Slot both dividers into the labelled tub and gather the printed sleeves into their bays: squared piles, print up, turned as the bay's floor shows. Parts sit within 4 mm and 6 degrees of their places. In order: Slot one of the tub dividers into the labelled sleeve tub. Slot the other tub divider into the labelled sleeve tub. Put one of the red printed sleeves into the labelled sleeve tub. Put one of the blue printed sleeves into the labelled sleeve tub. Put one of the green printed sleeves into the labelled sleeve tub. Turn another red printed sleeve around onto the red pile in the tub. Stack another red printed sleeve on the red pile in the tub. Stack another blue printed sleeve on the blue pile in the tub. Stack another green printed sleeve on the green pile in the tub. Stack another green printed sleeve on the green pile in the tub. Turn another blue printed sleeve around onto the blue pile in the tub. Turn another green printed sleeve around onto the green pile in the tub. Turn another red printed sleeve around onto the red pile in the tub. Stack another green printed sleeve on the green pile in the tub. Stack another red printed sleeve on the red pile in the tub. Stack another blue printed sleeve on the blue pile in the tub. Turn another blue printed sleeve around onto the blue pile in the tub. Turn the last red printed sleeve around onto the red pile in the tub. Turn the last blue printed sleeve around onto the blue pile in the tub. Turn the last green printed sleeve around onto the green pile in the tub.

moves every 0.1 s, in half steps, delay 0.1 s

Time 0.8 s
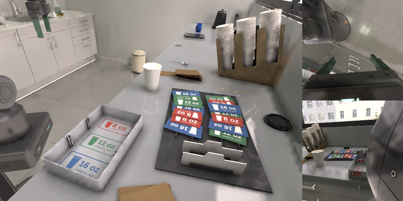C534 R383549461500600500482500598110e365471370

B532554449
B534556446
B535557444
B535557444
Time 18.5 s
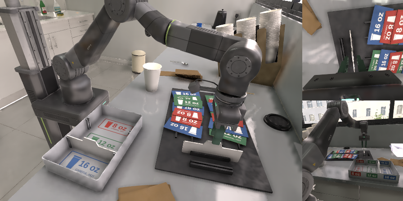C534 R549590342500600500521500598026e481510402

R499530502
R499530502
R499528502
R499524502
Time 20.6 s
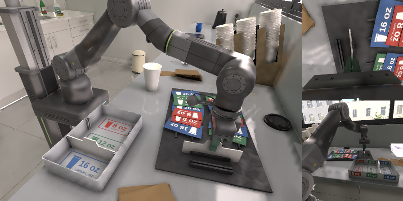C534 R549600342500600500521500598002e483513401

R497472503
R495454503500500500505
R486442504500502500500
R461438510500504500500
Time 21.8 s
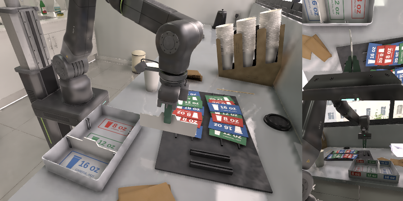C534 R512582352501600500528499596003e455486412

R401494528499504502500
R399494527500504500500
R401496528500504500500
R401496528502506501500
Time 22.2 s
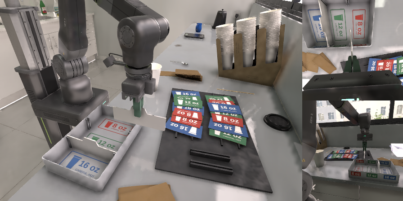C534 R493581357501600500531500595003e440478419

R402496526
R416502522499504502500
R434510519499504502500
R459520513
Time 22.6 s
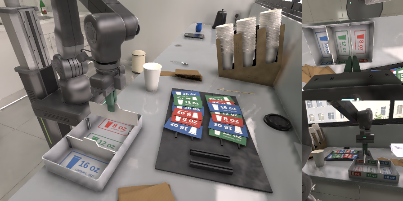C534 R470581363500600500534500594003e427473427

R479524507
R493518502
hold
hold
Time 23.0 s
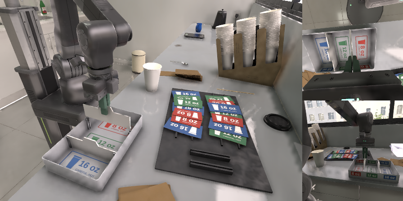C534 R466585364500600500535500594003e426473427

hold
hold
hold
R500500500
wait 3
R502500501
R500504503
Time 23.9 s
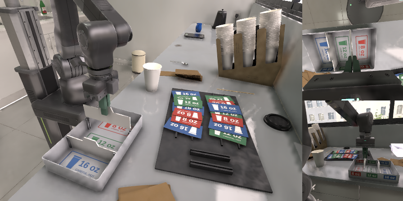C534 R466586364500600500535500594003e426473427

R500508503
R499510502
R499510502
R499510502
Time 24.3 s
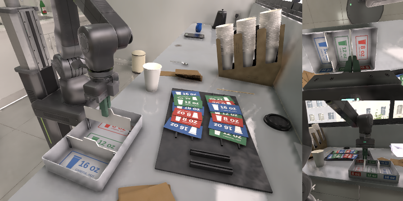C534 R466587364500600500535500594003e427473426

R499512502
R499512502
R499510502
R502508501
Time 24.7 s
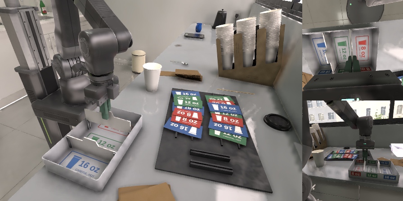C534 R466590364500600500535500594003e428474425

R502510501
R499510502
R499510502
R499510502
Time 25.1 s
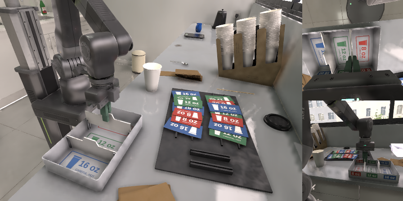C534 R466593364500600500535500594003e429474424

R499510502
R499510502
R499510502
R499510502
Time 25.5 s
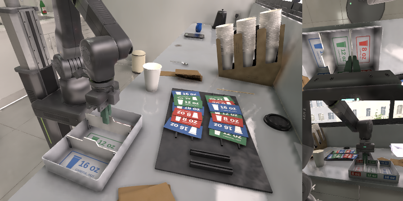C534 R466595364500600500535500594003e430475423

R500510503
R502510501
R500510500
R499510502
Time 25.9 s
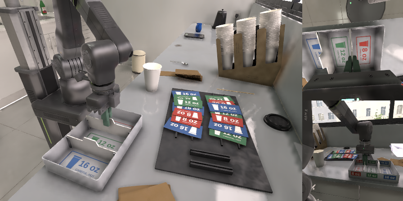C534 R466598364500600500535500594003e432475422

R499510502
R499510502
R499508502500500500517
hold
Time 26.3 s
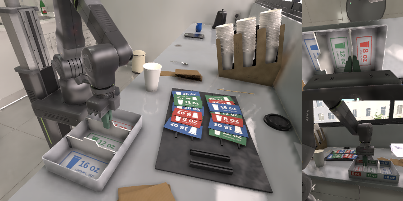C534 R466600364500600500535500594003e433476420

hold
hold
hold
hold
hold
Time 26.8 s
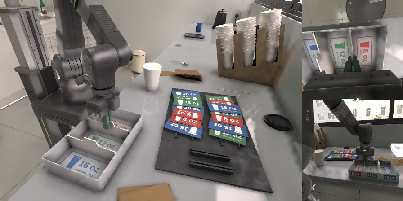C534 R466600364500600500535500594015e433476420

hold
hold
hold
hold
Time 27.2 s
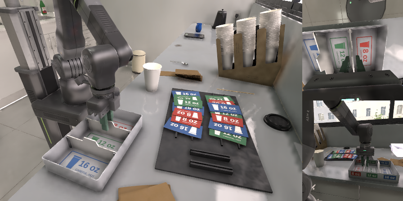C534 R466600364500600500535500594020e433476420

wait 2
R499468502
R503436503500500500504
R528432507
R557448512500498500508
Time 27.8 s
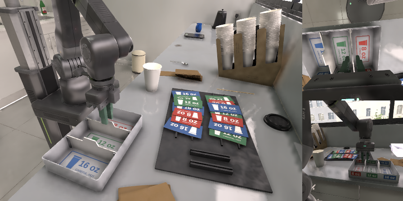C534 R467592364500600500535500594020e430474423

R582472517
R595494519500498500504
R602506520
R602506520501498498504
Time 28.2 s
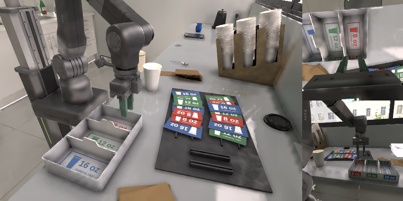C534 R486587367499600500534500594032e434475425

R601506522500496497500
R601506522498496499505
R601504522
R600504519501498498503
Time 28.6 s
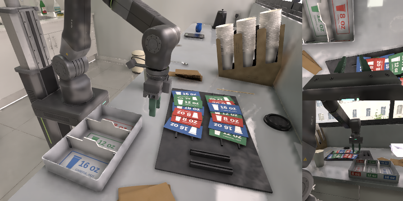C534 R508588372499600500531501595041e447480423

R600506519
R599506520501498498505
R599504520
R599504520498498499504
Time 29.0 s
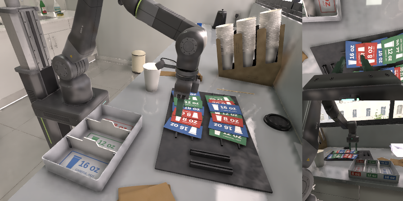C534 R531590376500600500530500595049e461487422

R599504520
R599504520501498498504
R599504520501496498500
R599506520498496499504
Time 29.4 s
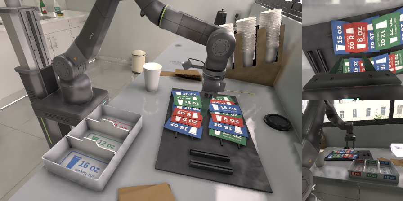C534 R553591380500600500529500596057e476497422

R597510519
R592516517501498498500
R568532514
R544546509
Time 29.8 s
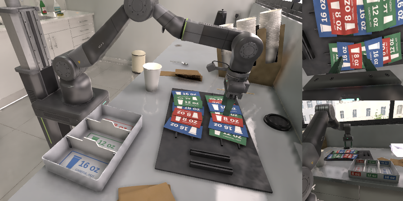C534 R574594384500600500527500596061e491512423

R520546503
R506538502
R499520502
R497506500
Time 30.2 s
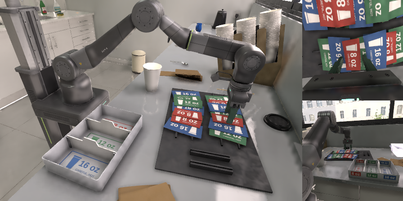C534 R579604385500600500527500596061e497520422

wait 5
R497498500
hold
R497498500
hold
hold
R498504499
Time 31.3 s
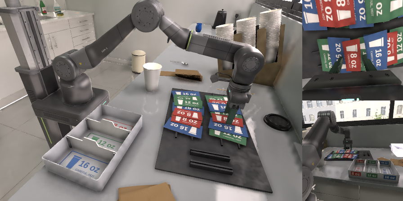C534 R579604385500600500527500596061e497520422

R498512499
R498514499
R499510502
hold
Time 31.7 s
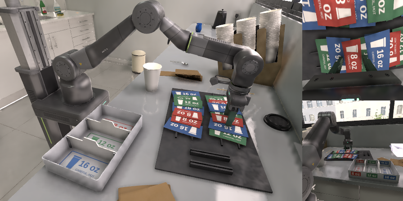C534 R579607385500600500527500596061e497521422

hold
R497500500500500500497
hold
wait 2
R497500500500500500497
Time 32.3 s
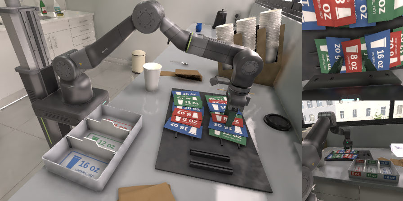C534 R579607385500600500527500596058e498521422

hold
R499500502500500500497
hold
R499498502
R497486500
R497468500
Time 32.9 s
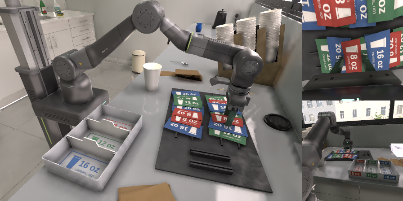C534 R579607385500600500527500596056e498521422

R490442500
R476426498
R443434495500502500500
R411456493
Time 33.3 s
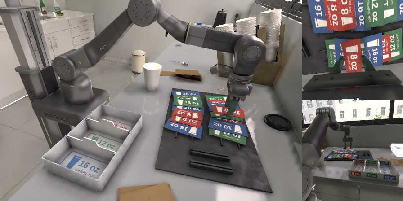C534 R575594385500600500527500596056e494515423

R395476490500502500500
R391490489500504500500
R389496491
R389496491500502500500
